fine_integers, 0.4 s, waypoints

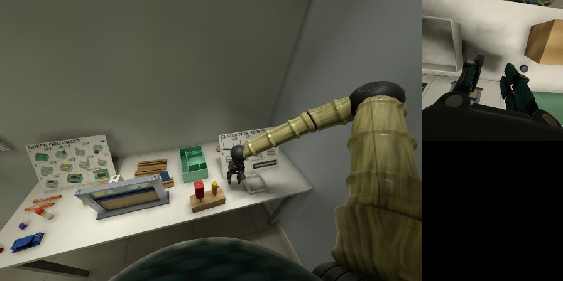R 591 -215 82, 0 1 -100, 8 100 1, 45. Base. Camera 133 -12 826, 74 -10 -66, -14 -99 0
59109,-21506,8164,-1331,-31387,-100,4488,0,0,0

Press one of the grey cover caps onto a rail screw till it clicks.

58960,-18961,9164,-1331,-31388,-98,4487,-3,0,-1
